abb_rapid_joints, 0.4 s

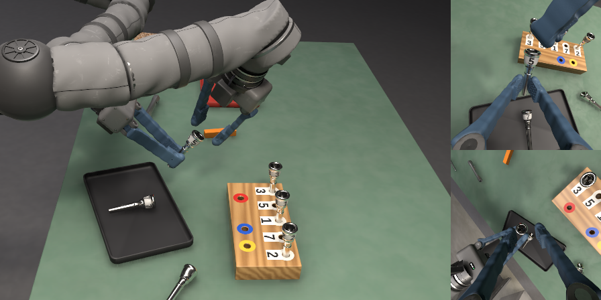R joints 84 2 -76 43 145 -119 19, 595 47 182, -35 34 -87, 82 -35 -46, 35. L joints 70 24 -93 121 67 -125 150, 531 50 108, 71 9 -69, 20 -98 7, 10. Camera 720 -810 708, -9 83 -55, 99 15 6
T_ROB_R: MoveAbsJ [83.6,2.2,-76.2,43.0,145.3,-119.5,18.8], vmax, fine, tool0;
T_ROB_R: g_MoveTo 35.3;
T_ROB_L: MoveAbsJ [69.6,23.9,-93.0,120.5,66.7,-124.7,149.8], vmax, fine, tool0;
T_ROB_L: g_MoveTo 9.9;

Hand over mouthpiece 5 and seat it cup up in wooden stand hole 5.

T_ROB_R: MoveAbsJ [83.3,2.0,-76.5,43.2,146.5,-120.4,20.0], vmax, fine, tool0;
T_ROB_L: MoveAbsJ [69.6,24.0,-94.3,120.3,61.9,-123.4,147.6], vmax, fine, tool0;
T_ROB_L: g_MoveTo 0.3;
